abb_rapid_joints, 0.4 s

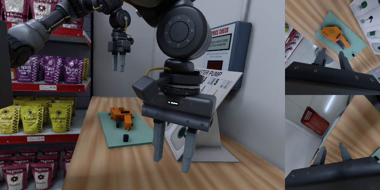R joints 114 4 -119 68 -73 32 93, 619 -111 116, 0 0 -100, -86 51 0, 42. L joints 150 43 -137 109 -78 38 5, 453 386 243, 0 -1 -100, 68 -73 0, 42. Torso joints 626. Base. Camera 553 -383 281, 2 98 -19, 100 -1 7
T_ROB_R: MoveAbsJ [113.7,4.2,-119.5,67.6,-73.3,32.3,92.8], vmax, fine, tool0;
T_ROB_R: g_MoveTo 41.9;
T_ROB_L: MoveAbsJ [150.5,43.2,-137.1,109.2,-77.5,38.0,5.3], vmax, fine, tool0;
T_ROB_L: g_MoveTo 42.4;
Set_torso [625.7];
Set_base [0.0,0.0,0.0];

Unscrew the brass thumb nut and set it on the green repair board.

T_ROB_R: MoveAbsJ [113.6,4.0,-119.6,67.4,-73.3,32.4,92.8], vmax, fine, tool0;
T_ROB_L: MoveAbsJ [147.8,43.4,-143.6,104.5,-73.3,35.0,-49.2], vmax, fine, tool0;
